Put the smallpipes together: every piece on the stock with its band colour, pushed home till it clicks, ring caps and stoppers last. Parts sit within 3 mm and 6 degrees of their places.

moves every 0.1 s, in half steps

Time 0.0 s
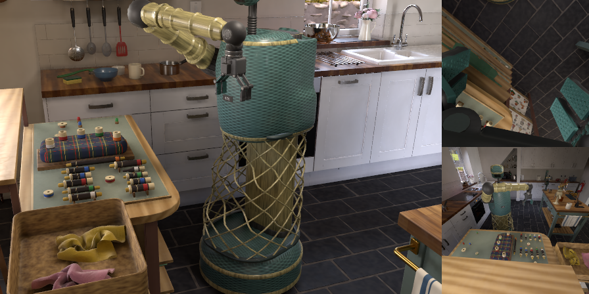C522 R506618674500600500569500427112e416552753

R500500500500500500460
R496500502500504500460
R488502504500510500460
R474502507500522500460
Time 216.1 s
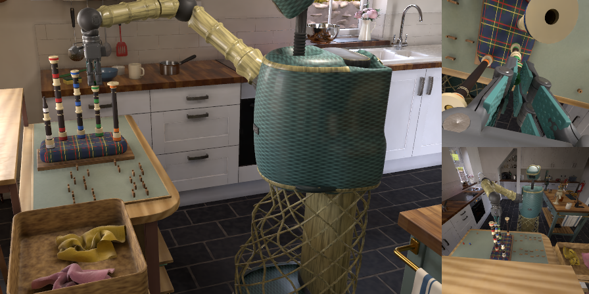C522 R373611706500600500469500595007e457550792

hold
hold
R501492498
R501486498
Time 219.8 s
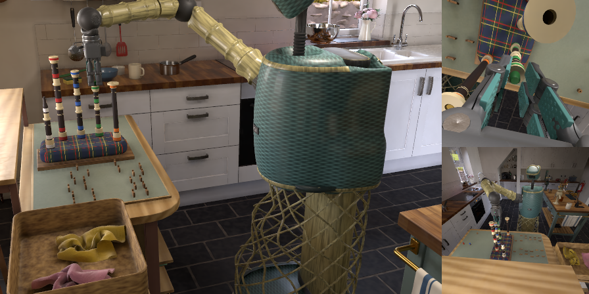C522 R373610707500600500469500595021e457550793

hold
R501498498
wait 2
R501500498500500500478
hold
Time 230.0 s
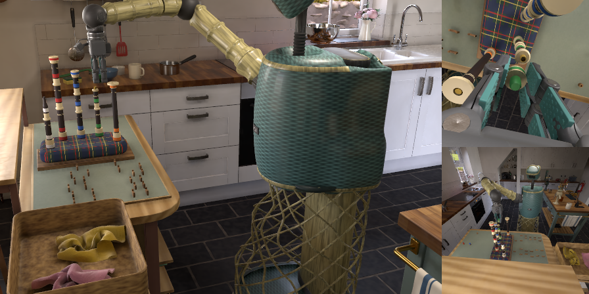C522 R378607707500600501469499595024e459549795

R501498498
hold
R494502498501500498500
R479506498502500497500
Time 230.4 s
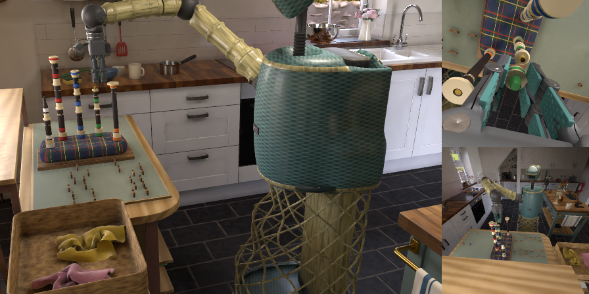C522 R377608707501600501469499595024e459549794

R473510497503500495500
R476512496503500495500
R487512498
R496510499
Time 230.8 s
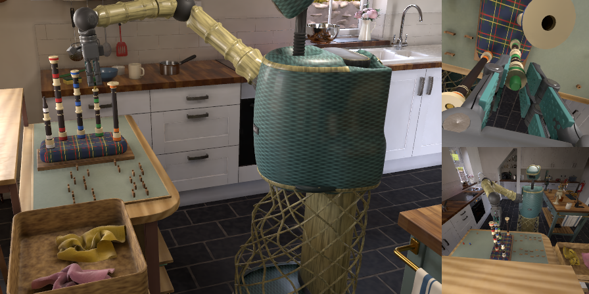C522 R373610707504600503469498595024e455550790

R500508500
R500510500
R501508498
hold
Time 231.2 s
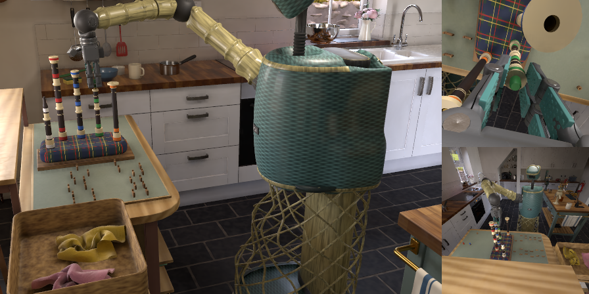C522 R373612707504600503469498595024e455550790

hold
hold
R502508501498500503500
R502514501497500508500
R502520501498500506500
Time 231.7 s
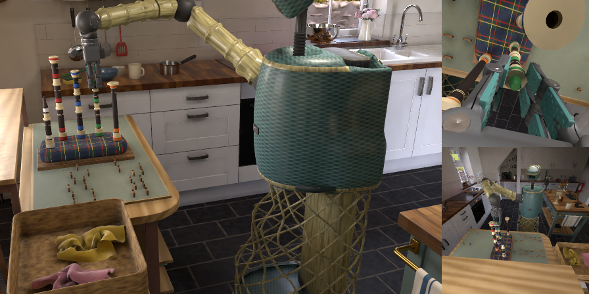C522 R373613707501600502469499595024e456551792

R500524500
R498522499
hold
hold
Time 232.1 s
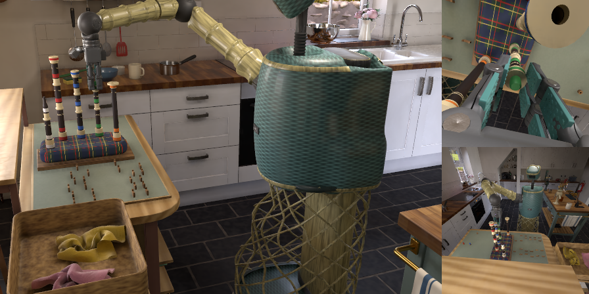C522 R373614707500600501469499595024e456551792

R499506502
R499498502
R500496500
hold
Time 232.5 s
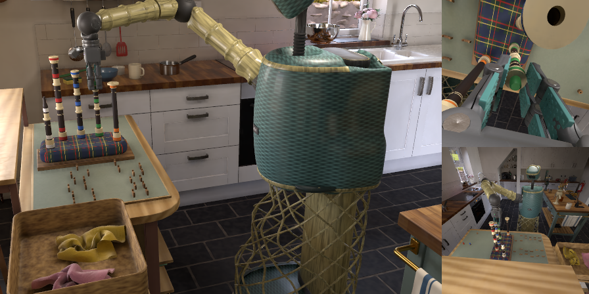C522 R373614707500600501469499595024e456551792

hold
R501496498500500500516
hold
hold
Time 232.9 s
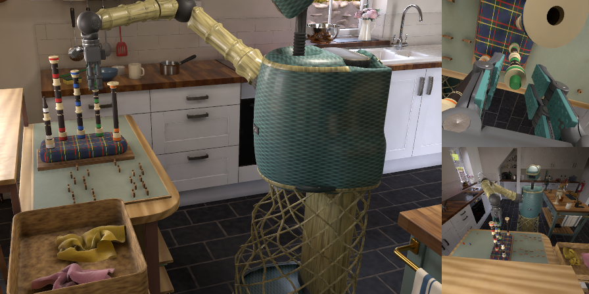C522 R373614707500600501469499595040e456551792

hold
hold
hold
R500482500500500500497
R498464503
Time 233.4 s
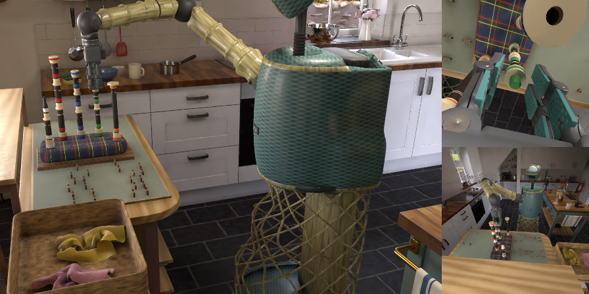C522 R373612707500600501469499595039e456550792

R490452527501500498500
R476452554502500494500
R463470581502506489500
R457492598504512486500
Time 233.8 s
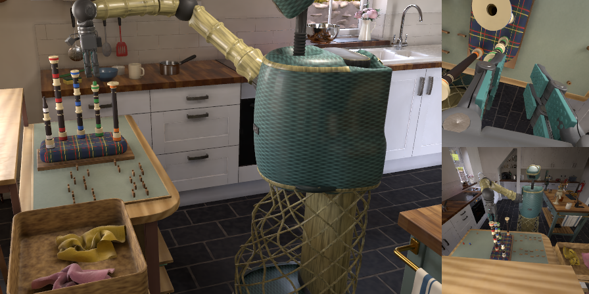C522 R368603718505600502470500595037e458550793

R453516601504510491500
R452534595501502498500e495540530
R452552591498494506500
R453564586497488512500
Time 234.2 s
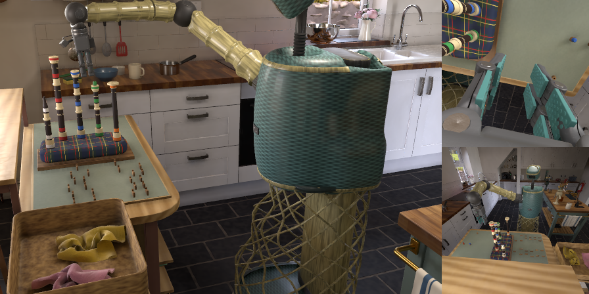C522 R357610740507600502472500596037e456558799

R454572580496486514500
R455576576496488514500
R456582574498492511500
R457586572499496509500
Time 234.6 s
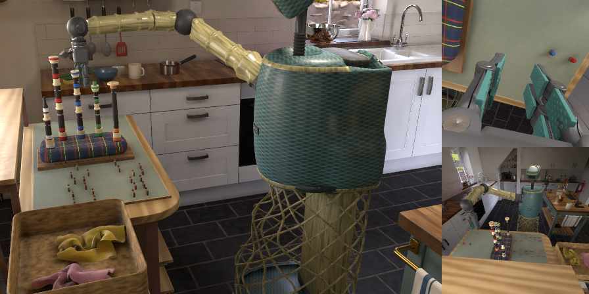C522 R347627758499600499464500593037e457568808

R459590566
R461592563501502503500
R463596560500504500500
R467598557501506498500
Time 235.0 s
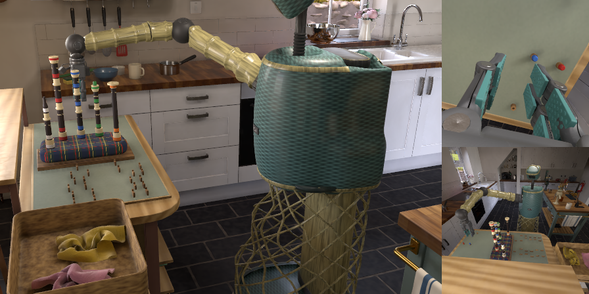C522 R338647772498600499465501594037e453578810

R472588546
R481570533501504498500
R488546518
R493524510503502499500
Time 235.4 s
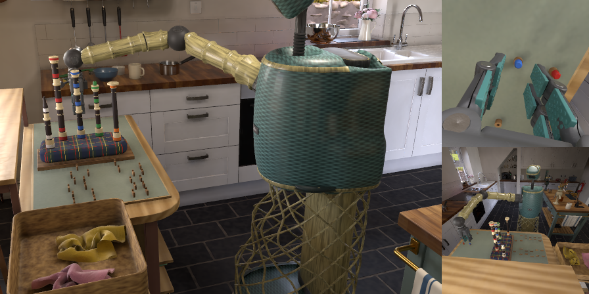C522 R333663781500600499468501595037e449586808

R498510503
hold
hold
hold
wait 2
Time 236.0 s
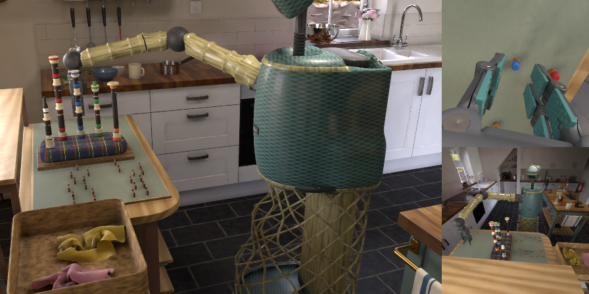C522 R333664781500600500469500595037e449586807

R501496498
hold
hold
hold
R501516498
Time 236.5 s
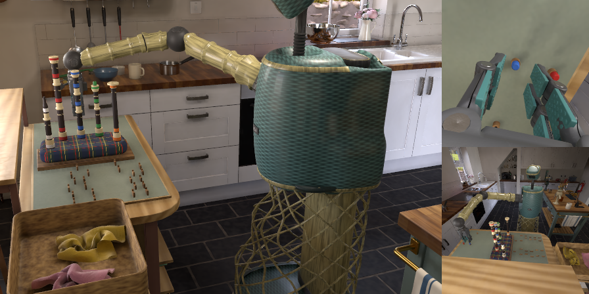C522 R333664781500600500469500595037e449586807

R503532499500498500500
R503542499
R503544499
R501536498
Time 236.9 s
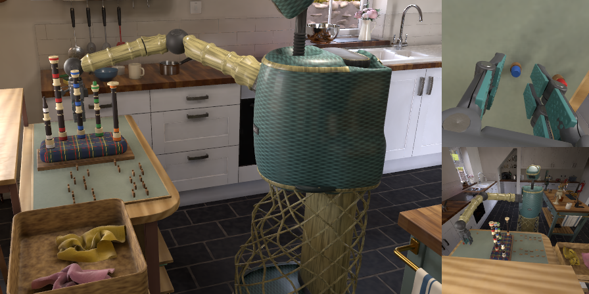C522 R333673781500600500468500595037e448589808

R501522498
R501510498
hold
R501498498
hold
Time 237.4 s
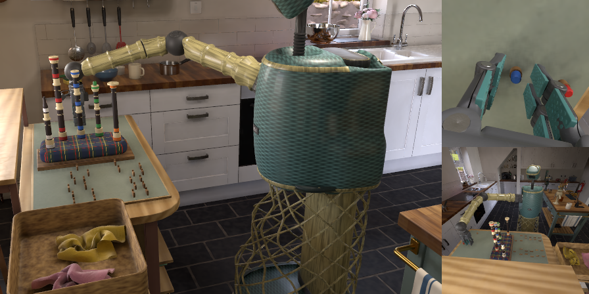C522 R333676781500600500468500595037e447591808

R501498498500500500462
hold
hold
hold
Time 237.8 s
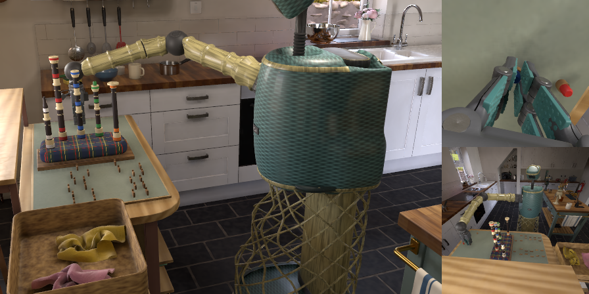C522 R333676781500600500468500595008e447591808

hold
hold
hold
hold
R501480498
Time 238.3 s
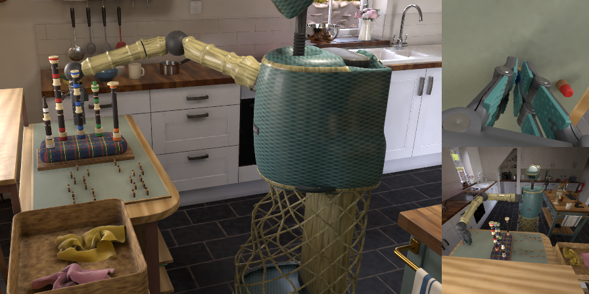C522 R333676781500600500468500595007e447591808

R502458497
R505426489
R510402478
R517392459
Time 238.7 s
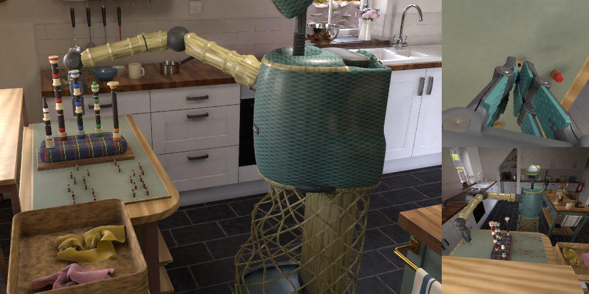C522 R334662779499600500468500595007e449585808

R522394441
R525398433
R526398431
R529398430
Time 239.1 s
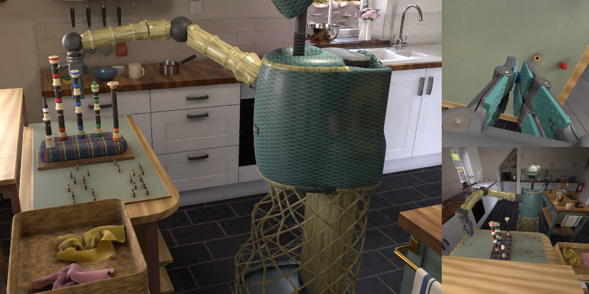C522 R339639766499600500468500595007e453574806

R529398430
R526400431
R527400429
R526400431
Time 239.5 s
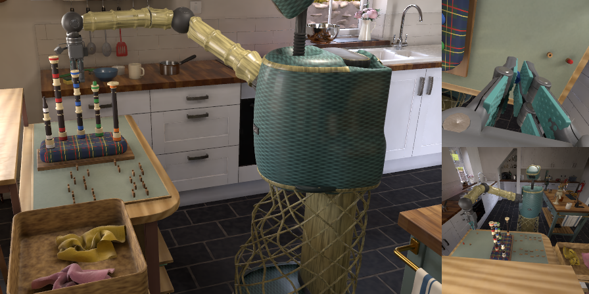C522 R345616750499600500468500595007e455563801

R526400431
R526402431
R528404428
R533410421500502500500
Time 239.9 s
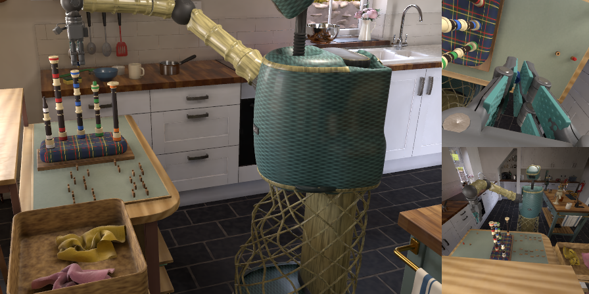C522 R351594735500600500468500595007e456552793

R536426413
R536452409
R535478410
R529496423
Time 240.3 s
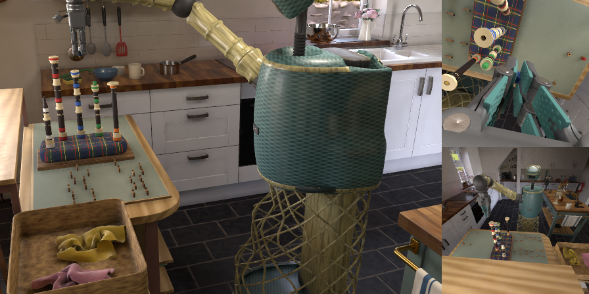C522 R359583716499600500469500595007e456545784

R526502435
R520508451
R514512464
R508512477
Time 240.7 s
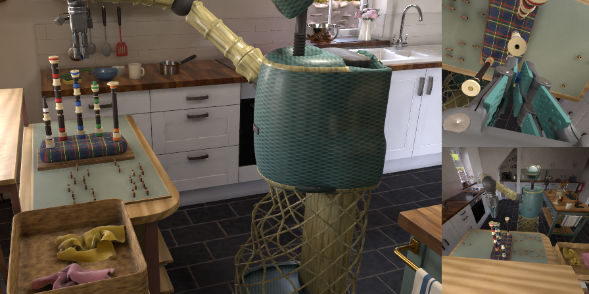C522 R364585704500600500469500595007e455543780

R505510484
R504506491
R503502495
hold
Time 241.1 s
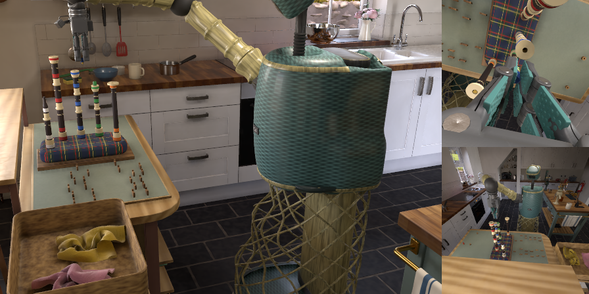C522 R364586702500600500469500595007e455543780

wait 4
R500500500
hold
hold
R503500499
hold
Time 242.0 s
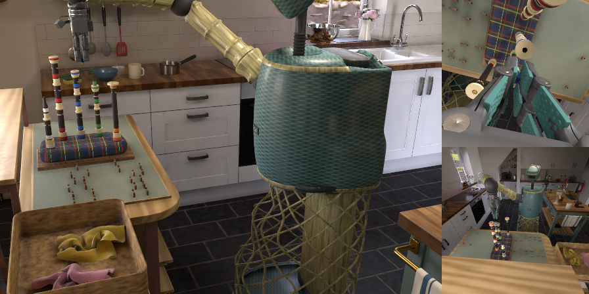C522 R364586702500600500469500595007e455543780

R498500499
R488502497
R477508495
R470512495
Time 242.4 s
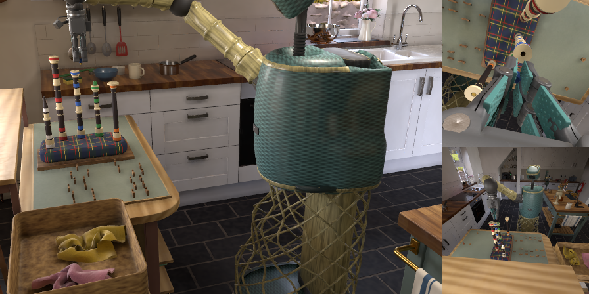C522 R362587702500600500469500595007e453544778

R470514495
R479514496
R488516497
R496518499
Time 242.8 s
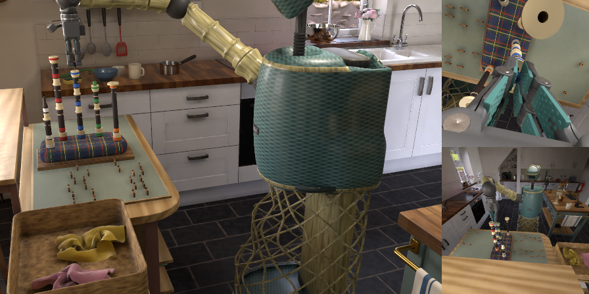C522 R357591701500600500469500595007e451546775

R500520500
hold
R501502498
hold
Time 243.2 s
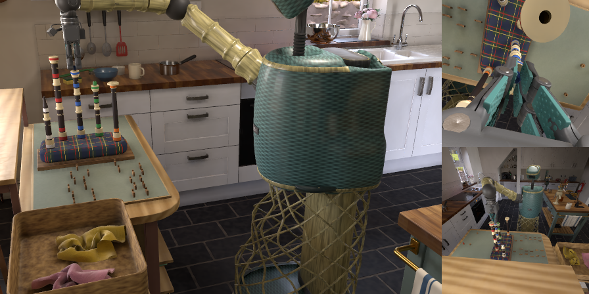C522 R357593701500600500469500595007e450547776

hold
R500506500
R500512500
R500514500
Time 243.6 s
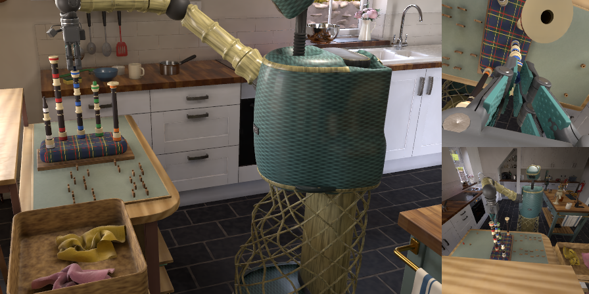C522 R357594701500600500469500595007e450547776

R501520498
R498528499
R497532501
R497534501
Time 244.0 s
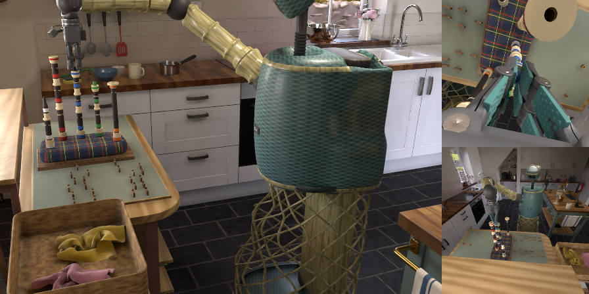C522 R357595701499600499469500595007e450547777

hold
hold
R494514501
R494500501
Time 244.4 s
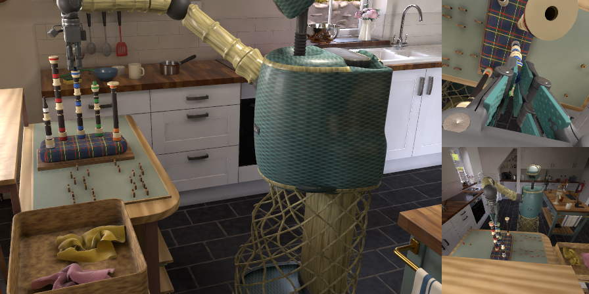C522 R357595701499600499469500595007e450547776

R497496501
hold
hold
R501496498500500500518
